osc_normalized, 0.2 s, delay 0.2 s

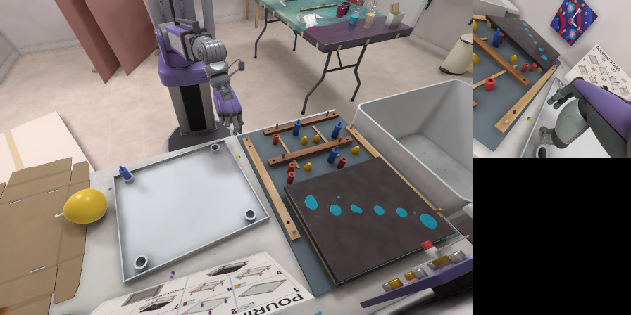R 661 165 137, 1 0 -100, 98 19 1, 46, tips 15 17 122, 24 78 123, 6 78 123, -8 31 79, -18 32 70. Base. Camera 1220 81 639, -64 10 -76, 19 98 -3

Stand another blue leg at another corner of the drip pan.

[-0.043, 0.304, 0.006, -0.001, 0.002, 0.065, 0.02, 0.000, 0.000, 0.000, 0.000, 0.000, 0.000, 0.000, 0.000, 0.000, 0.000, 0.000, 0.000, 0.000, 0.000, 0.000, 0.000, 0.000, 0.000]
